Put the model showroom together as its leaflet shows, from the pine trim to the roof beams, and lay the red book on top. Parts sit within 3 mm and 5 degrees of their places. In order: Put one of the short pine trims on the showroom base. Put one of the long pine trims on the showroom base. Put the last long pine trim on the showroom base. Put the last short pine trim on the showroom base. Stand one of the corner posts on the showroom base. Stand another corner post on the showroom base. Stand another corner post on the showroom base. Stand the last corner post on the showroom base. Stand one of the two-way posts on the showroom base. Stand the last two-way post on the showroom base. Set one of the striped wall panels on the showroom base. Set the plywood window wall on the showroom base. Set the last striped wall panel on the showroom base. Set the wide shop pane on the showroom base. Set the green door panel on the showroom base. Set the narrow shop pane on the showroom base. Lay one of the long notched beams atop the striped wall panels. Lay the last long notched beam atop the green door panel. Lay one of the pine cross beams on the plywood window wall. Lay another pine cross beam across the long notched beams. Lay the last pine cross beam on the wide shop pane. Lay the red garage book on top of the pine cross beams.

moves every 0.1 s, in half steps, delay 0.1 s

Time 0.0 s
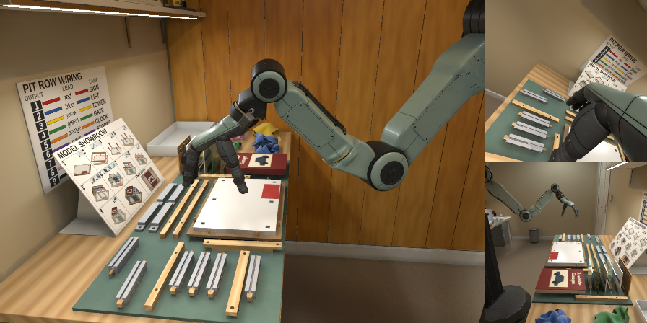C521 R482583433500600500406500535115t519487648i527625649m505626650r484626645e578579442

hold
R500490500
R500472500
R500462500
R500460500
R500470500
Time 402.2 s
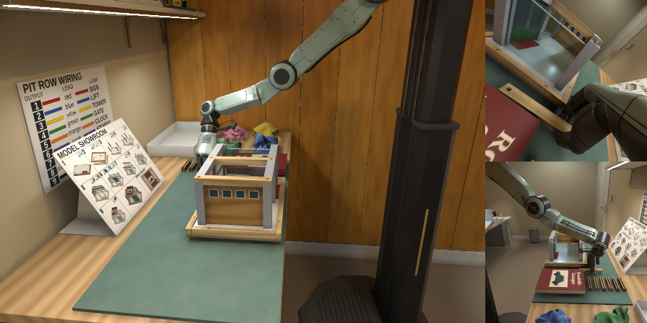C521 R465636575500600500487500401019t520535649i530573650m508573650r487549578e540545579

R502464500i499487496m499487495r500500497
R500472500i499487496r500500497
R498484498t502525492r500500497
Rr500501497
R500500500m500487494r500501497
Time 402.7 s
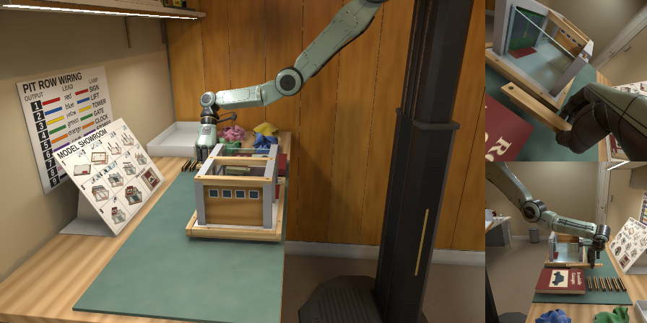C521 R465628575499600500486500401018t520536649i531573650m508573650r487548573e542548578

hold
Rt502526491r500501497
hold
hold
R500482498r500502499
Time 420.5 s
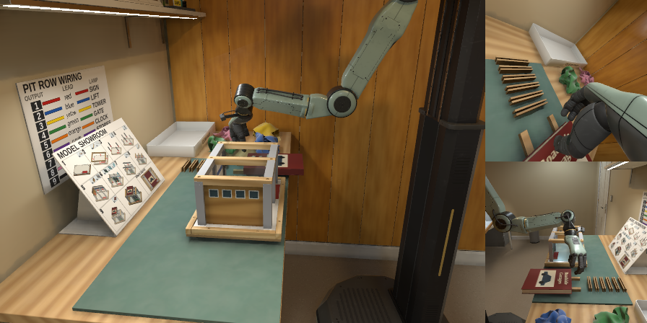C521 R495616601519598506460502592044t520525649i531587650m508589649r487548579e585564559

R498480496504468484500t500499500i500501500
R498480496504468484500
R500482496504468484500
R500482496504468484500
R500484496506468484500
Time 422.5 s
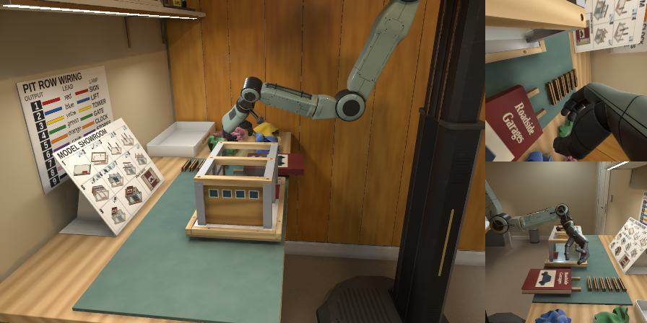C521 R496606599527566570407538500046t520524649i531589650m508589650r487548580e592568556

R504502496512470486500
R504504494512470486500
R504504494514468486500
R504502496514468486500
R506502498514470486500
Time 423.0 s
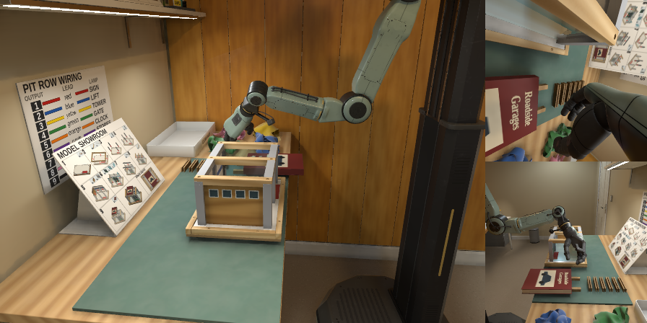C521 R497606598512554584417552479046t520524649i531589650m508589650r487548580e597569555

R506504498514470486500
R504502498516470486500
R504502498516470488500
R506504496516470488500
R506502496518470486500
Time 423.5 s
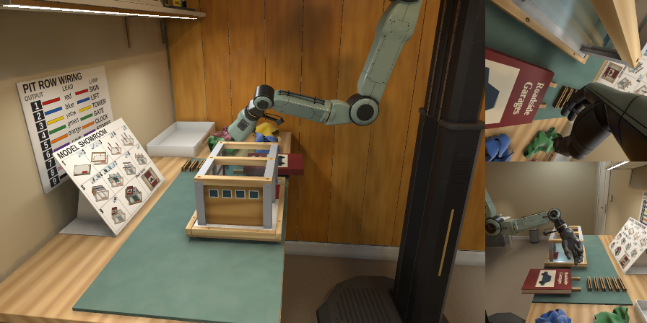C521 R497606598492540591433566466046t520524649i531589650m508589650r487548580e603571554

R506502498518472486500
R504502500518472488500
R506504500518470488500
R506504498518470488500
R506502500518472488500
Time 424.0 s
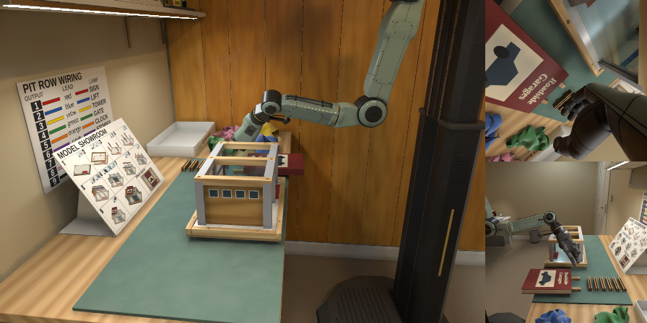C521 R498606597470527592453579462046t520524649i531589650m508589650r487548580e610573554

R506502500520472487500
R506502500520472487500
R506502500520472487500
R504500500520474489500
R504502500512484494500
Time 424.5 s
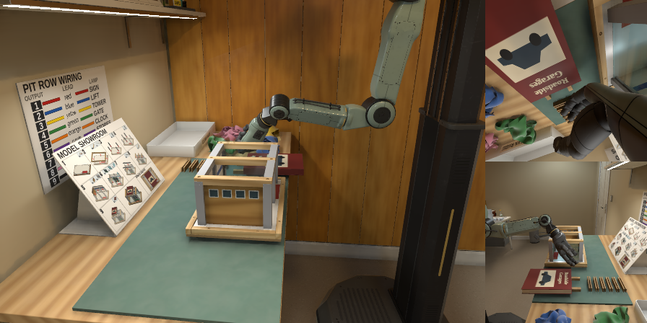C521 R498606597449515585472591468046t520524649i531589650m508589650r487548580e617574553

hold
hold
hold
R502500500510488494500
R506502502518476490500
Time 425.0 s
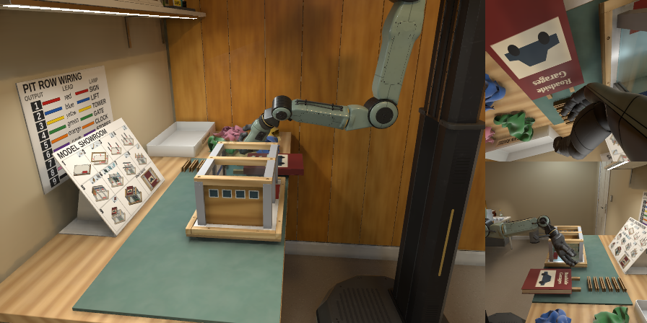C521 R498606597444512582477593470046t520524649i531589650m508589650r487548580e619574553

R508502502522472487500
R506500502522472487500
R504502502522474489500
R504502502524474489500
R504502502524474489500
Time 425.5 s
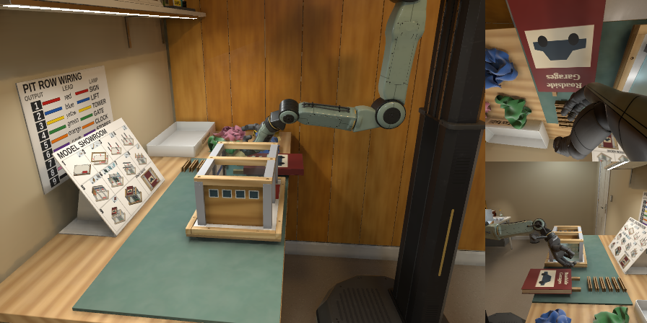C521 R499606597426504567493599487046t520524649i531589650m508589650r487548580e626574553

R504502500520476491500
R504500500516482494500
R502500502512488496500
R500500502506494498500
R500500500
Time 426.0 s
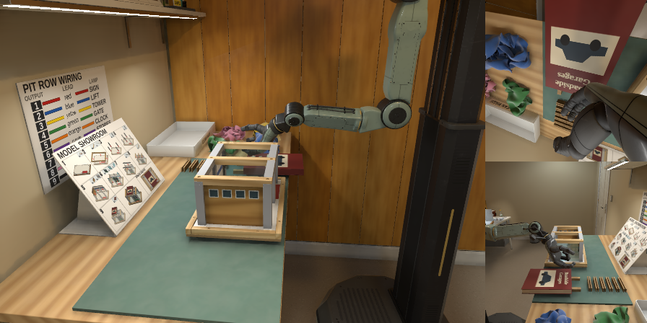C521 R499606597416500555500600500046t520524649i531589650m508589650r487548580e629574553

hold
hold
B497500499
B490500497
B480500493
B469500490
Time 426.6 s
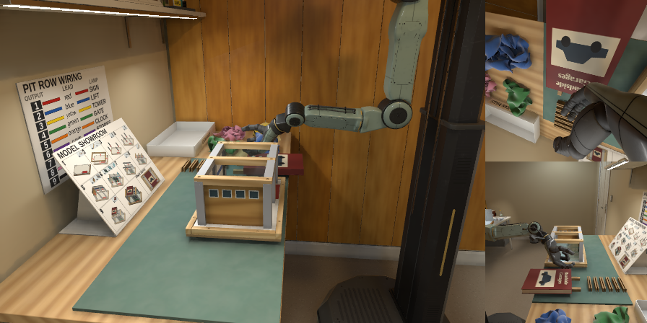C521 R502607597417500555500600500046t520524649i531589650m508589650r487548580e634574553

B460500487
B453501484
B447501482
B444501483
B443501483
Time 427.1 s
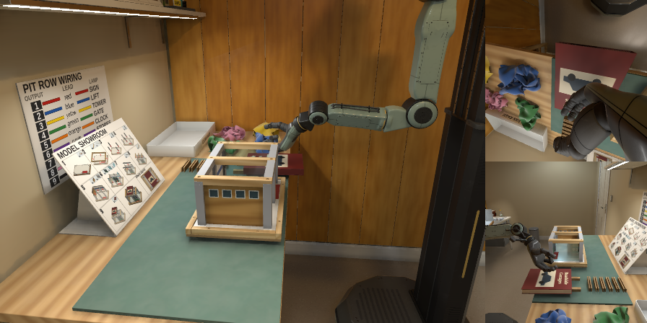C521 R530606603420500560500600500046t520524649i531589650m508589650r487548580e661574551

B444501482
B446501483
B451501485
B459501488
B468500491
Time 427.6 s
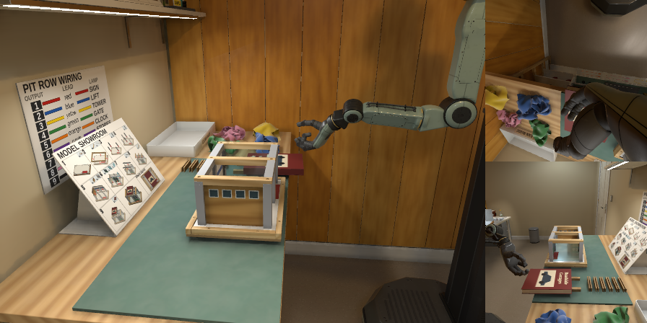C521 R563606608424500565500600500046t520524649i531589650m508589650r487548580e688574548

B477500494
B488500495
hold
hold
hold
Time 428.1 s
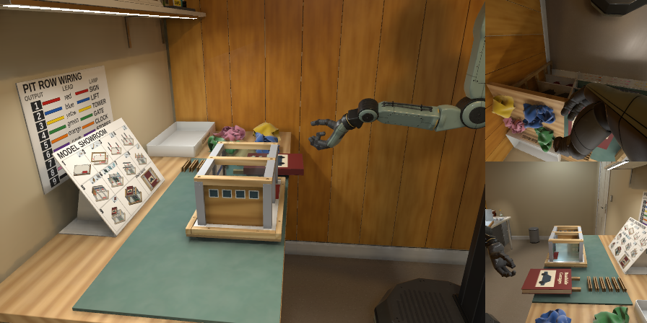C521 R572606609425500566500600500046t520524649i531589650m508589650r487548580e695574547

hold
hold
R502512487500498500500
R498530476500496500500
R495550460500494500500
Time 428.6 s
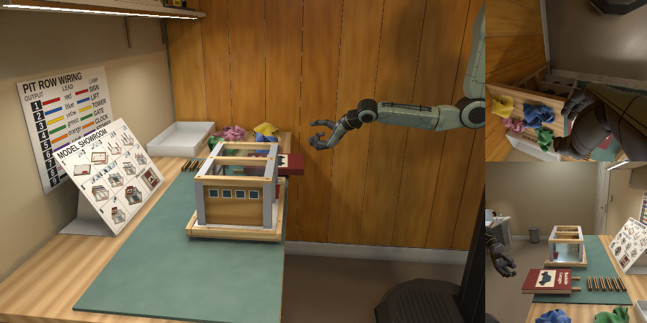C521 R572608607425500566500600500046t520524649i531589650m508589650r487548580e695574547

R493564446500490500500
R496572440500488500500
R497572438500488500500
R496570440500490500500
R489566449500490500500
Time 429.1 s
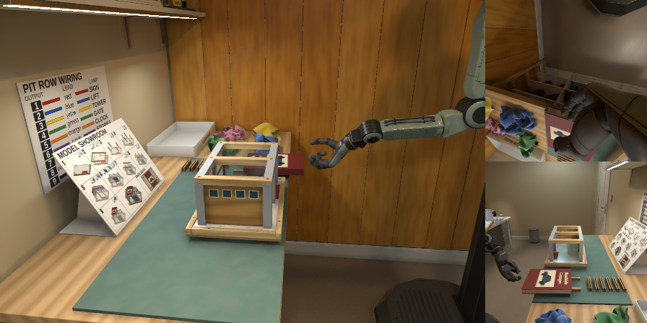C521 R570626591419499559499600500046t520524649i531589650m508589650r487548580e696574547

R482550469498492498500
R478530490498494498500
R478514502
R483504507
R491500506
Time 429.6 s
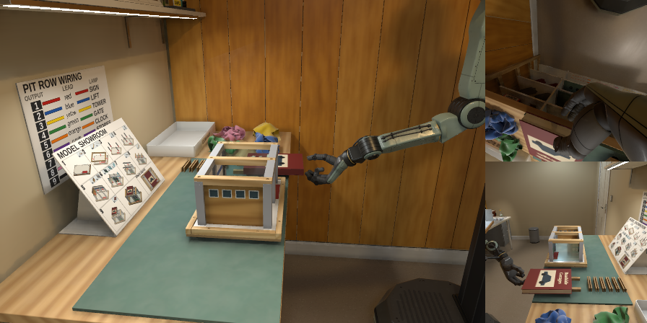C521 R565636586417499555499600500046t520524649i531589650m508589650r487548580e689574547

hold
R500500500
hold
R498500502
R495500505
R489500508500498500500
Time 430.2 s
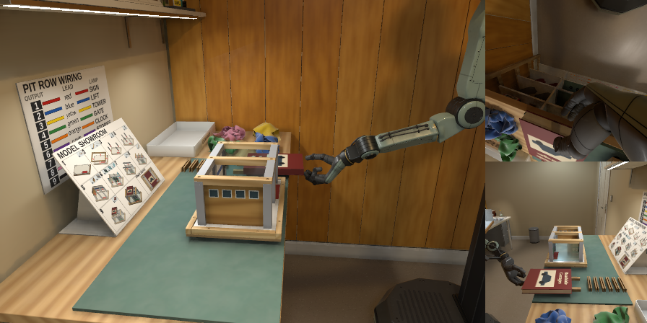C521 R564636587416500555500600500046t520524649i531589650m508589650r487548580e689574547

R482500513
R478500516500498500500
R479502518
R479502518500498500500
R482500515500498500500
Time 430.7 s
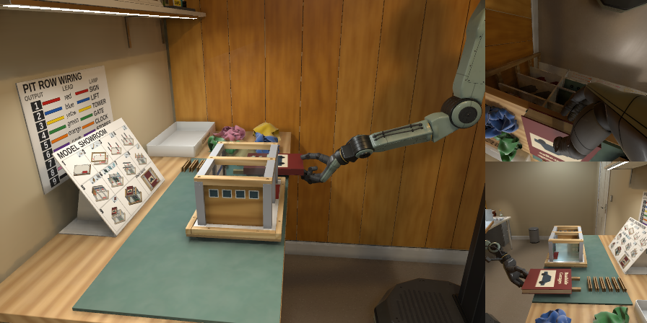C521 R559636591416500554499600500046t520524649i531589650m508589650r487548580e683574548

R488500510
R493500505
hold
R500500500
Rt500502500i500498500m500498500
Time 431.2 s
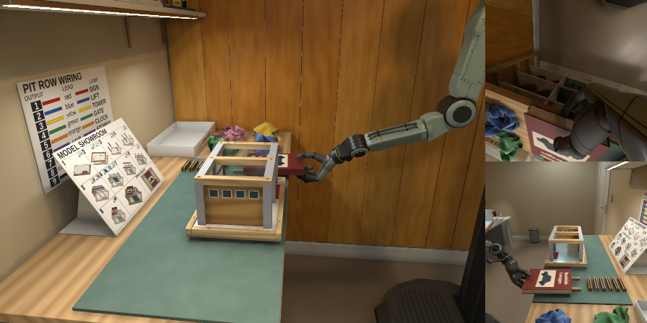C521 R556636593415500553500600500046t520524649i531588650m508588650r487548580e681574549

Rt500505500i500495500m500494500
Ri500495500
Rt500504500i500495500m500494500
Rt500504500i500495500m500494500
Rt500504500i500495500m500494500
Rt500504500i500495500m500494500
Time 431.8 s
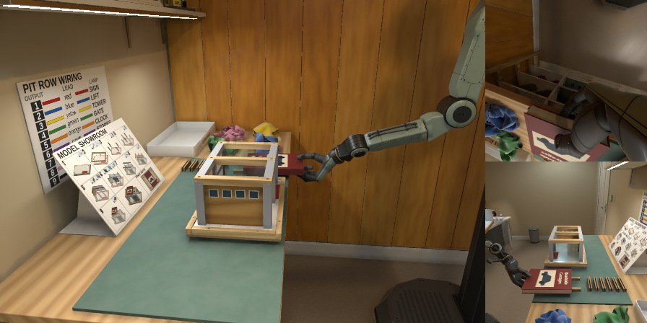C521 R556636593415500553500600500031t520530649i531581650m508579650r487548580e681574549

Rt500504500i500495500m500499499
Rt500504500i500495500m500500499
Rt500504499i500497499m500495498
Rt501514496i499493497m499490497r500500497
Rt502524492i498488496m499485495r500500496
R500498500t502526491i498486495m499485494
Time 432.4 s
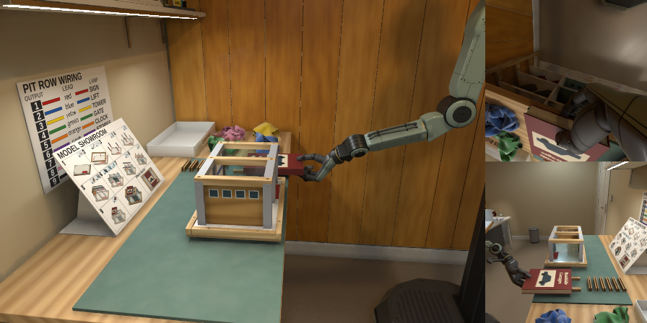C521 R556637593415500553500600500023t520534648i531577650m508577650r487548578e681574549

R500494500500500502500t502526491i498486496r500500496
R500490500501500506500m499485494
R500482500500500512500r500500497
R500474500501500516500r500501497
R500470500501500520500
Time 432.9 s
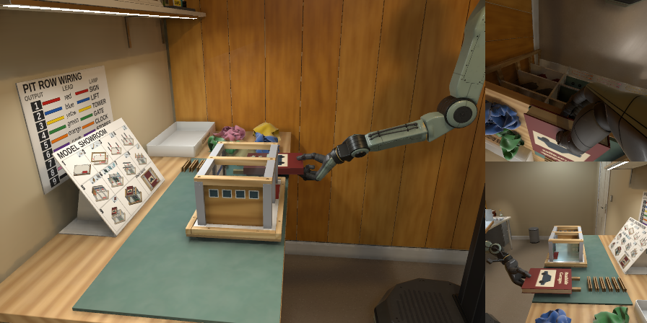C521 R556634593415496553495600500022t519535648i531576650m508576650r487548573e683574548

R500472500502500524500t504527491i498488496r500501497
R500472500502500526500
R500472500502500526500t507529490i499490497m499486495r500501497
R500474502502500522500
R500478500503500520500
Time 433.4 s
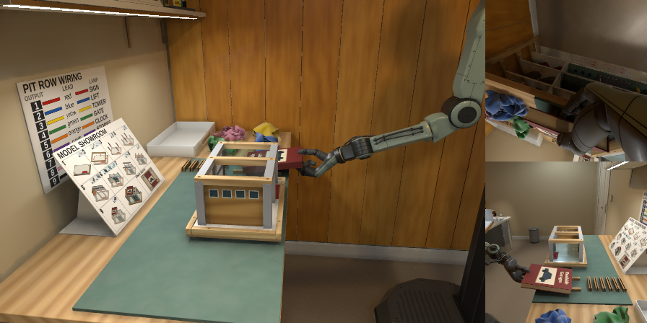C521 R556628593418480553477597501024t516533649i531574649m508578649r487550568e686574548

R500484500502500514500t509529490i498491497m499483495r500501499
R500486500
R502486502502500510500
hold
R502488502502500510500
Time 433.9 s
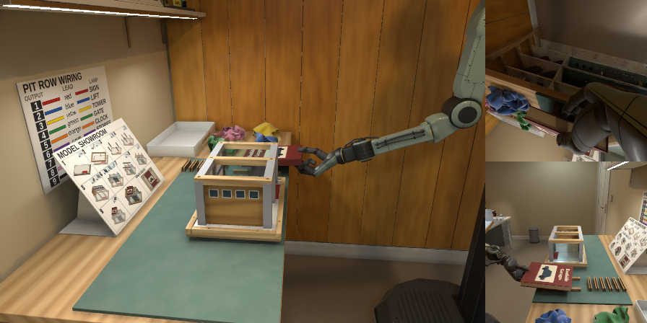C521 R556627593419475553471596501024t517533649i531574649m509578650r487551567e686574548

Rt509529490i498490497
hold
hold
R502488502501500508500
Rt510530490
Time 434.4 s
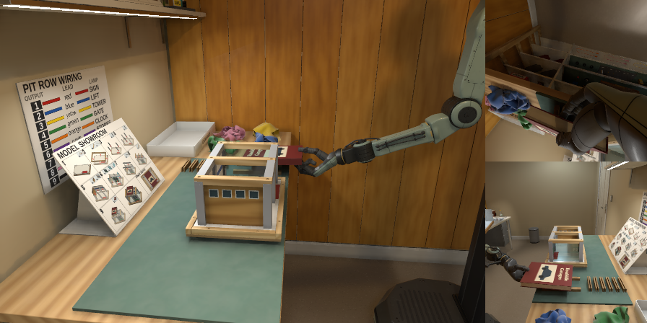C521 R556627593419474552470595501025t517533649i530574649m509578650r487551567e686574548

R500484498
R499476492
R498464486
R497454482
R494444477
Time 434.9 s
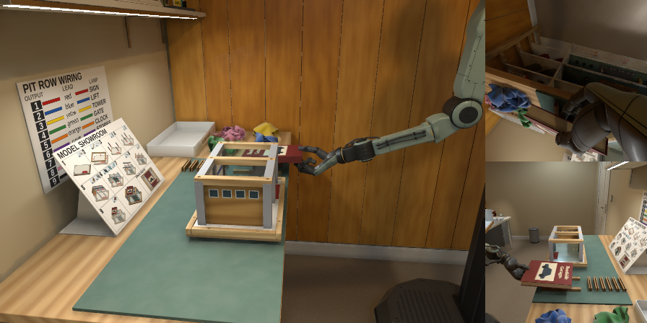C521 R555623591419474552470595501025t519533649i531575649m509578650r487551567e687574548

R494438475503500508500
R491434473
R491434471
R491434469502500510500
R491436469
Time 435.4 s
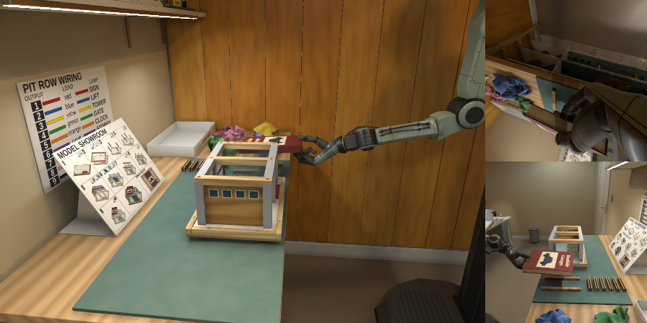C521 R553609582419474552470595501025t519533649i530575649m509578650r487551567e690574547

R489438469
R488440468
R488440466504498510500
R490440463
R489444461t509530489m498483494
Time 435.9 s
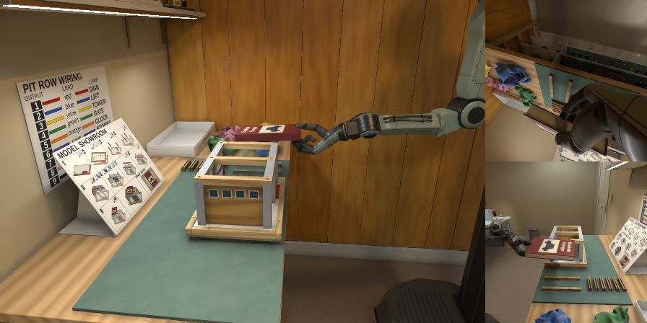C521 R550594573419473551469595502025t519533649i530575649m509578650r487551567e689574547

R487446460
R487452458
R486462454502500510500
R485472450
R483478446
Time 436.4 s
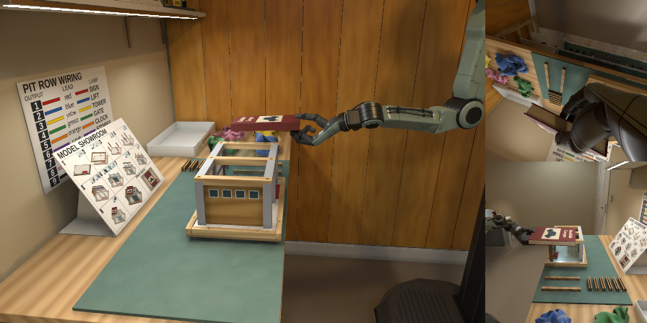C521 R547583560419472551468595502025t520533649i530576649m509578650r487551567e683574545

R482486442503498508500
R482492440
R484496440501498508500
R484496440
R484502440502500510500
